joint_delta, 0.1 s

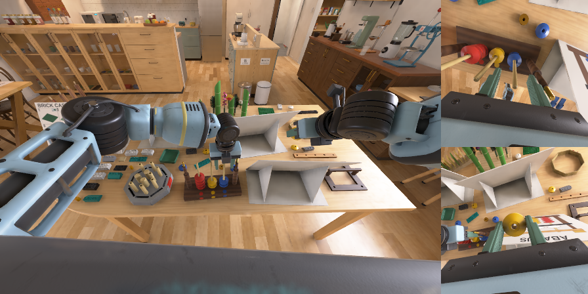R joints 109 59 -93 127 58 -71 -113, 491 -225 363, 66 10 -74, 14 -99 0, 42. L joints 102 8 -108 79 91 -72 -100, 490 7 180, 5 1 -100, 16 -99 0, 52. Torso joints 504. Base. Head 3 45. Camera 114 4 671, 70 4 -71, 5 -100 0

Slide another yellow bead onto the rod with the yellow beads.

R497437501486516465535490 L550543515570499480513507 B500500500 E500499
